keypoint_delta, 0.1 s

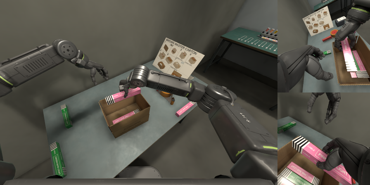R -87 447 367, -19 97 -15, -51 3 86, 28, tips 12 16 104, 17 57 105, 3 57 105, -10 56 102, -24 54 92. L -199 377 400, 9 95 -28, -60 -17 -78, 56, tips 13 -5 105, 18 -73 105, 3 -74 105, -11 -74 102, -23 -75 92. Base. Head 0 50. Camera 704, 0 77 64, 100 0 0

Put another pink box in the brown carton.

R487500497493500514506499487t499515496i501492498m500497499r500499500l500499500 L500500500503501503498499496t500500500i500500500m500500500r500500500l500500500 B500500500
